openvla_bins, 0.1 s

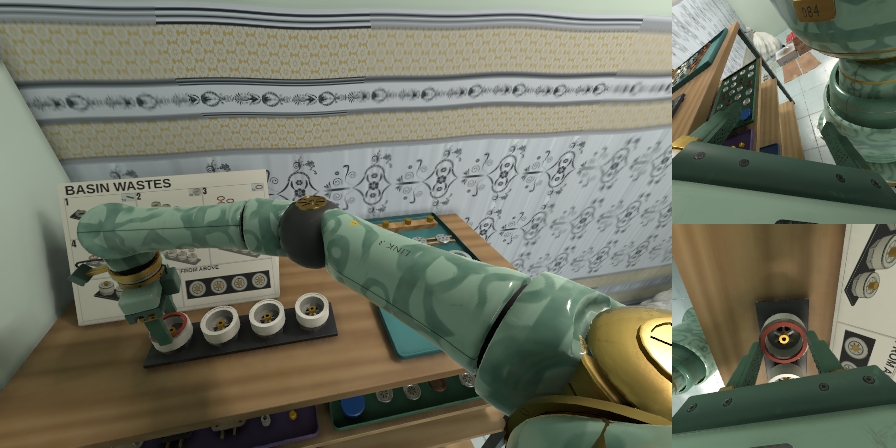R -314 184 512, 0 84 55, -36 -51 78, 61. L -141 433 291, 84 21 50, -6 95 -31, 110. Base. Head -43 33. Camera 504, 0 -84 -54

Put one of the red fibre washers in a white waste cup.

128 128 128 128 128 128 164 128 128 128 128 128 128 255 128 128 128 128 128
